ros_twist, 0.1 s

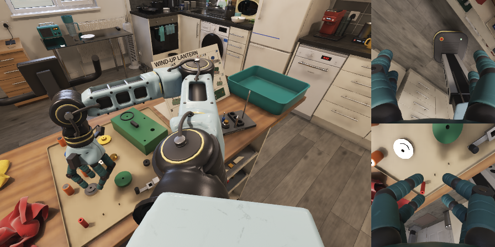R 344 -315 125, -2 19 -98, -100 -4 1, 26, tips 18 -21 131, 19 21 131, -19 21 131, -19 -21 131. L 329 227 281, 0 0 -100, 0 -100 0, 112, tips 19 66 131, 19 -66 131, -19 -66 131, -19 66 131. Base. Head -83 41. Camera 62 -85 564, 9 -75 -66, -99 -12 0

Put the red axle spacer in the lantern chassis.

right_twist: {linear: {x: 0.036, y: 0.206, z: -0.058}, angular: {x: 0.02, y: -0.02, z: 1.23}}
right_gripper: {position: 0.026}
right_thumb: {thumb_x: 0.000, thumb_y: 0.000, thumb_z: 0.000}
right_index: {index_x: 0.000, index_y: 0.000, index_z: 0.000}
right_middle: {middle_x: 0.000, middle_y: 0.000, middle_z: 0.000}
right_ring: {ring_x: 0.000, ring_y: 0.000, ring_z: 0.000}
left_twist: {linear: {x: 0.000, y: 0.000, z: 0.000}, angular: {x: 0.00, y: 0.00, z: 0.00}}
left_gripper: {position: 0.112}
left_thumb: {thumb_x: 0.000, thumb_y: 0.000, thumb_z: 0.000}
left_index: {index_x: 0.000, index_y: 0.000, index_z: 0.000}
left_middle: {middle_x: 0.000, middle_y: 0.000, middle_z: 0.000}
left_ring: {ring_x: 0.000, ring_y: 0.000, ring_z: 0.000}
cmd_vel: {linear: {x: 0.000, y: 0.000}, angular: {z: 0.00}}
head: {pan: 0.00, tilt: 0.00}
